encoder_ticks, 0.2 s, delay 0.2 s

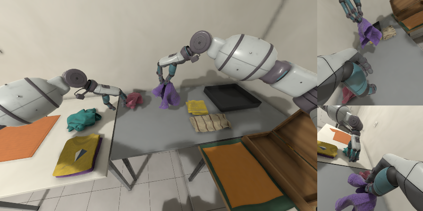R joints 106 54 -70 105 97 -57 -12, 737 -135 1116, 9 15 -98, 50 85 18, 0, tips 21 45 154, 30 65 155, 6 63 154. L joints 94 52 -68 101 97 -58 -30, 729 147 976, 3 -8 -100, -33 94 -9, 36, tips 21 -30 153, 30 -86 155, 6 -86 155. Torso joints 451. Base. Head -10 42. Camera 213 -15 1414, 73 -13 -67, -17 -98 0
3257,2668,1256,3246,3146,1400,1913,0,21,45,154,30,65,155,6,63,154,3120,2643,1269,3196,3152,1386,1710,36,21,-30,153,30,-86,155,6,-86,155,451,0,0,2048,1934,2527

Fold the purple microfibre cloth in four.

3259,2667,1257,3246,3148,1397,1914,0,26,86,136,28,38,143,7,52,148,3112,2644,1277,3196,3167,1394,1696,37,21,-29,153,30,-86,155,6,-86,155,451,0,0,2048,1933,2527
